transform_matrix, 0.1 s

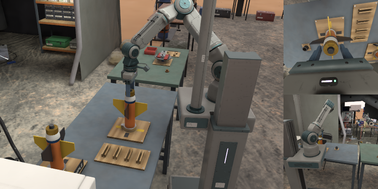R 39 479 1008, 0 0 -100, -98 20 0, 63. Base. Camera -1269 368 1685, 88 3 -47, 5 -100 3
matrix: -0.205 -0.979 0.000 0.039 -0.979 0.205 0.001 0.479 0.000 0.000 -1.000 1.008; gripper: 0.063
base: 0.000 0.000 0.000

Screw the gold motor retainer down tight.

matrix: 0.211 -0.978 -0.001 0.038 -0.978 -0.211 0.000 0.479 0.000 0.001 -1.000 1.008
